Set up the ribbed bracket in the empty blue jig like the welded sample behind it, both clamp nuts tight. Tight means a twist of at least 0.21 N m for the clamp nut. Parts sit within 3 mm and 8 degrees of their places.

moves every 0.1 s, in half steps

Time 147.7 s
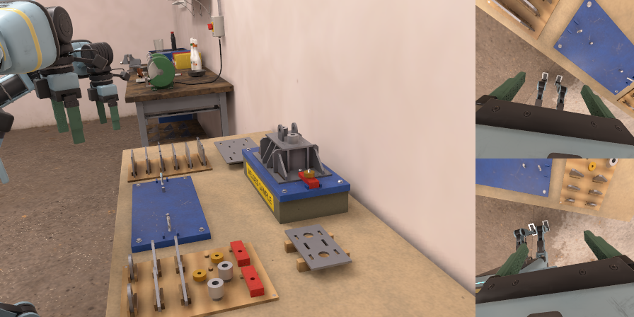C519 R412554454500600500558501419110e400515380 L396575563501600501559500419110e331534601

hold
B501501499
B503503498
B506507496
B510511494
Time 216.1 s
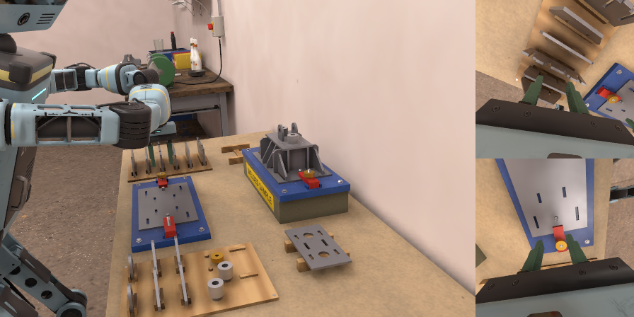C519 R435609555503600500404502473044e436555480 L417603620500600500548500412045e345547648

R552504385502494501500
R552510385499492502500
R550512384499492502500
R550510384499492502500
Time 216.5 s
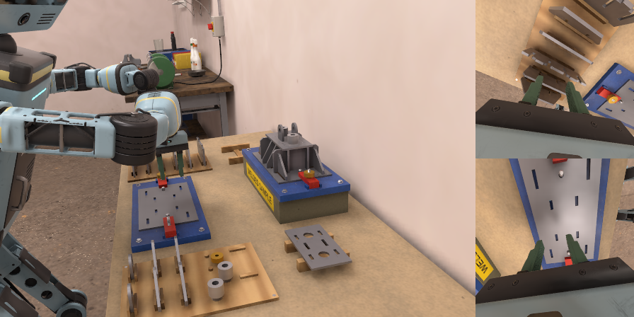C519 R447610529502600500405502468044e444556455 L417603620500600500548500412045e345547648

R550510384499492502500
R550510384500492500500
R550510387500494500500
R550510387499494502500
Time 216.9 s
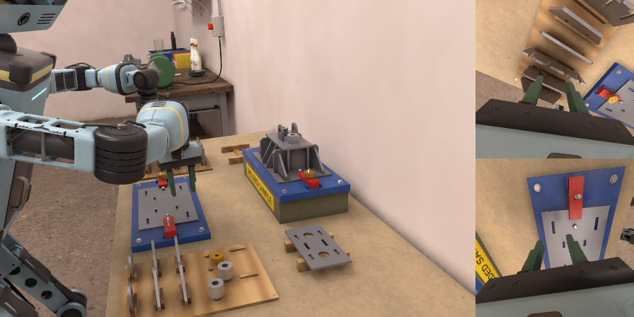C519 R458612504501600500407501462044e443556430 L417603620500600500548500412045e345547648

R550510384497492500500
R550510387498492499500
R550510387500492500500
R549510386499492502500
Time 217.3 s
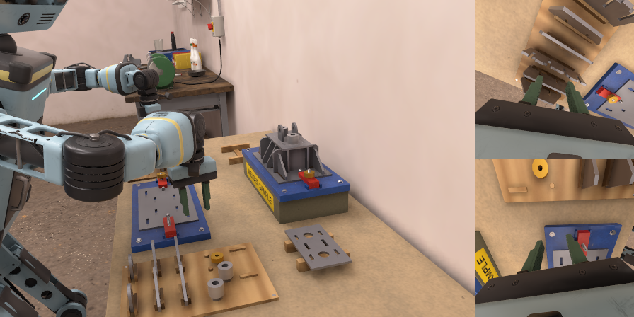C519 R469615479501600500410500456044e438555411 L417603620500600500548500412045e345547648

R549510386500494500500
R548508393500494500500
R545508401500494500500e475486455
R532512426500494500500
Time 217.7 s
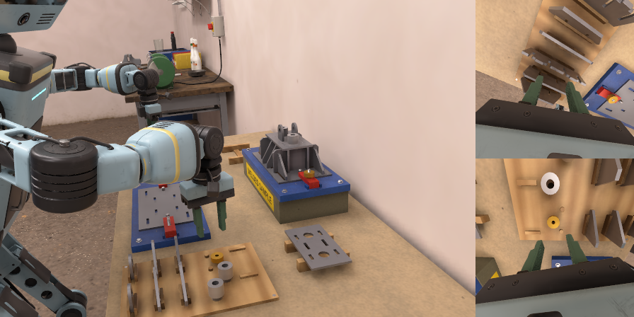C519 R480617456500600500412500452044e431553398 L417603620500600500548500412045e345547648

R516522460
R505528487
R502520497
R500512500
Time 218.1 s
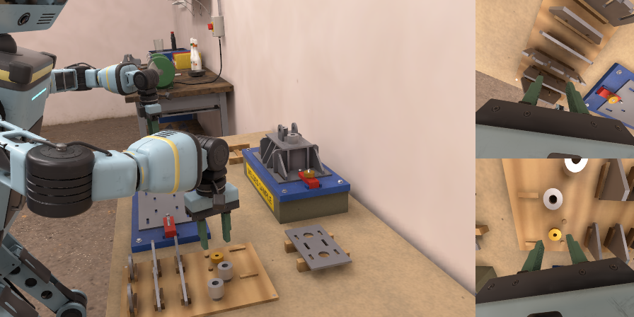C519 R481621453500600500413500451044e430554396 L417603620500600500548500412045e345547648

hold
hold
hold
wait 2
R500500503
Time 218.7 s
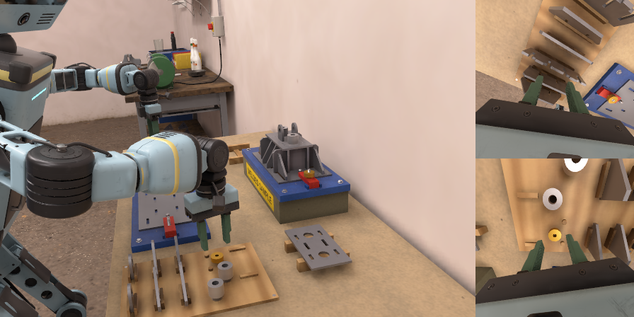C519 R481622453500600500413500451044e430554396 L417603620500600500548500412045e345547648

hold
hold
hold
R500500500500504500500
R500502500500508500500
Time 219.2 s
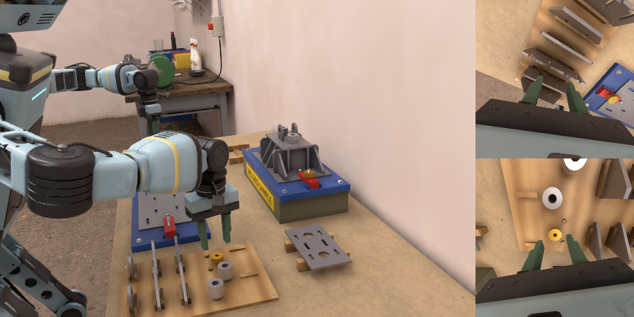C519 R481622454500600500412500453044e430554396 L417603620500600500548500412045e345547648

R500502500500510500500
R500504500500514500500
R501504498500516500500
R501504498500514500500
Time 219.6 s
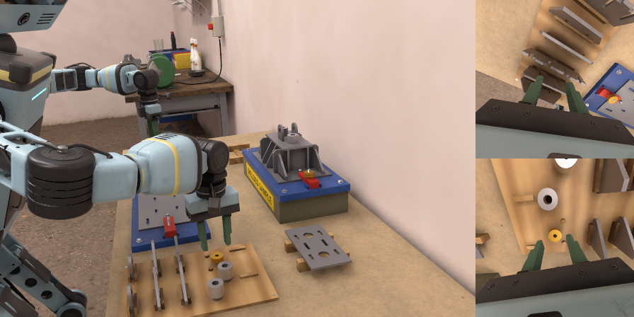C519 R481623453500600500407500463044e430555396 L417603620500600500548500412045e345547648

R500504500500514500500
R500504500500514500500
R500504500500514500500
R500504500499514502500
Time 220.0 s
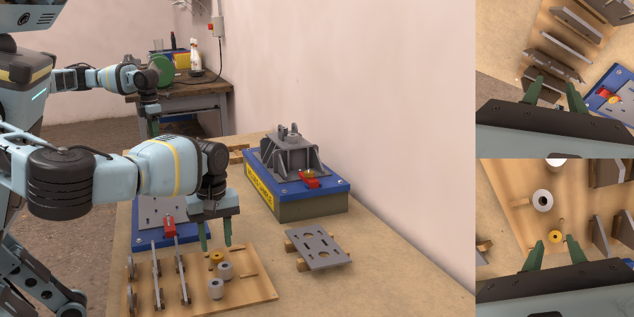C519 R481624453500600500404500473044e430555396 L417603620500600500548500412045e345547648

R500504500499514502500
R500504500500516500500
R498504499500516500500
R498506499500514500500
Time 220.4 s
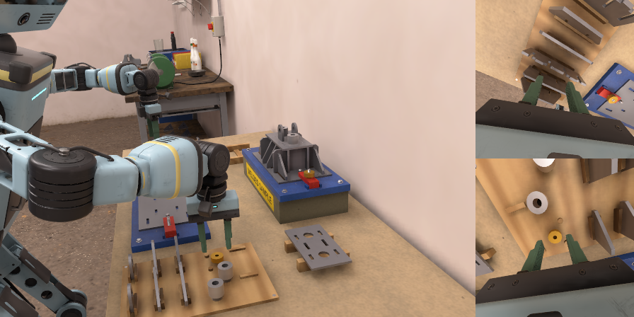C519 R481624453500600500401499484044e430556397 L417603620500600500548500412045e345547648

R501520498498510499500
R501532498
R500530500500502500500
R500520500
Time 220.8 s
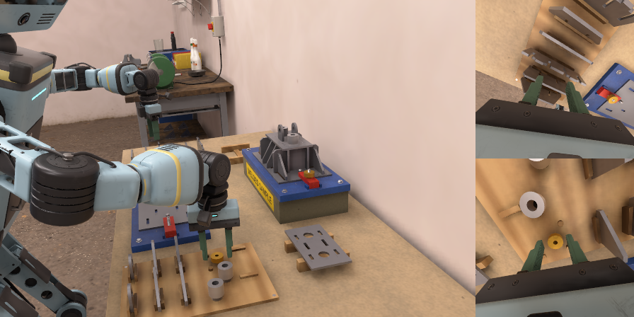C519 R481630453500600499401500488044e430558397 L417603620500600500548500412045e345547648

hold
hold
R500500500500500500460
R500500500500500500460
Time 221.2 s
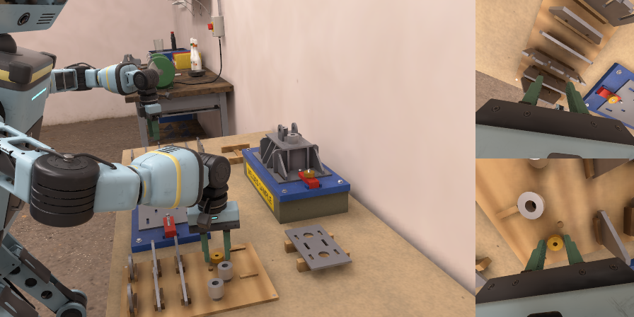C519 R481631453500600499401500488029e430559398 L417603620500600500548500412045e345547648

R500500500500500500464
hold
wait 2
R500486500 L500488500
R500468500 L501478496500498500500
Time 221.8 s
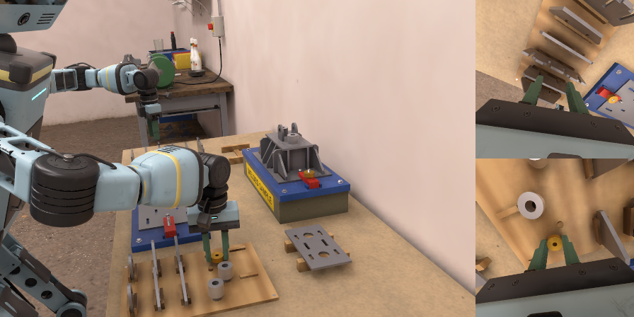C519 R481630453500600499401500488028e430558397 L417602620500600500548500412045e345546648

R499442502500496500500 L507478475500490500500
R493430505500488500500 L512486449500478500500
R486448517500468500500 L519504421500466500500
R476480527500446500500 L526522401500458500500
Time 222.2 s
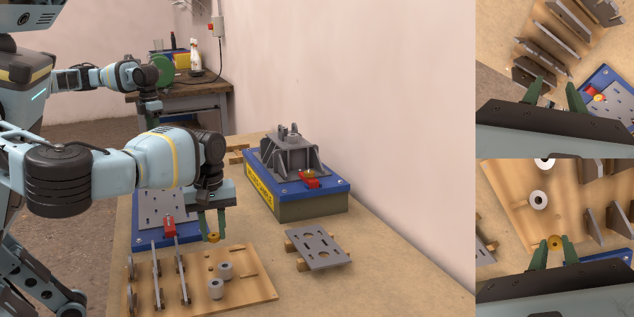C519 R480617455500600499403500476028e430554396 L419600609501600500562499421045e352548646

R472494529500436500500e505492504 L528530393502454501500
R472494529500436500500e506490505 L527528391500452500500
R471494531500438500500 L527528391500452500500e585526457
R470494532502436501500 L525528393500454500500e582526450
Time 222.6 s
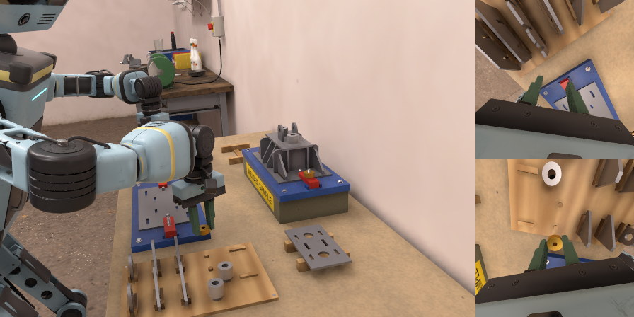C519 R473616461501600499425500433028e431552397 L426606585500600500585500448045e371554638

R473492532502436501500 L524524404500458500500e572526450
R471494531500436500500 L519526421498466499500
R471496531500438500500 L513526454498480499500
R471492531500438500500 L505526484500492500500
